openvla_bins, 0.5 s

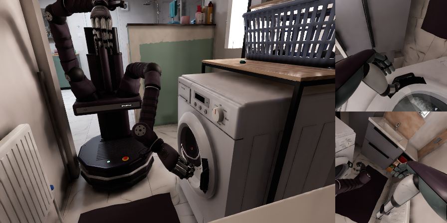R -241 -277 728, 2 93 36, 27 34 -90, 114, tips 15 -24 137, 21 109 141, 4 109 141, -13 110 136, -28 111 118. L 81 246 739, 79 47 40, -23 -37 90, 35, tips 15 -17 139, 21 -67 140, 4 -67 141, -12 -67 136, -27 -71 121. Camera 1051, -2 -93 -36

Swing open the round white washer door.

128 128 128 128 128 128 255 128 128 128 128 128 128 128 128 128 128 128 128 128 128 128 128 134 126 128 130 126 79 128 128 128 128 128 128 128 128 128 128 128 128 128 128 128
